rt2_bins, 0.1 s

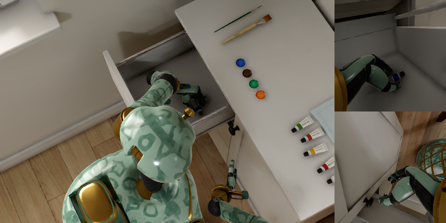R 320 26 672, 63 76 -16, 0 -21 -98, 50, tips 12 8 105, 18 70 106, 3 70 105. L 335 296 591, 4 -57 -82, -100 3 -7, 21, tips 13 -16 105, 13 -63 106, 5 -37 60. Camera 13 -318 2451, 11 33 -94, 89 -46 -6

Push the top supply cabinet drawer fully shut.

0 128 128 128 128 128 128 97 128 128 128 128 128 128 128 128 128 127 128 136 127 131 132 188 127 128 128 128 128 128 128 129 129
